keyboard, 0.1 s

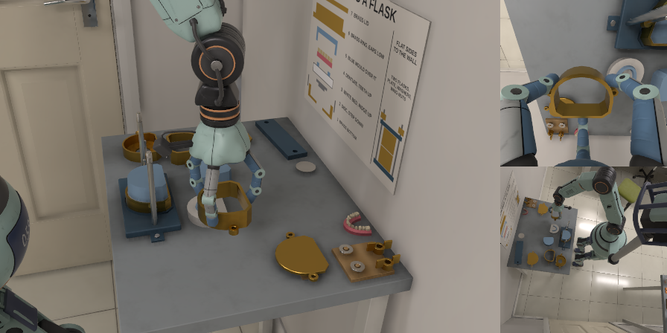R -35 500 699, 1 100 0, 22 0 98, 78, tips 0 -50 146, 40 22 147, -41 22 146. Base. Camera 605, 1 53 85, 100 -3 0

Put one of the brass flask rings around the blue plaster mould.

> a11 r10 w22 x15
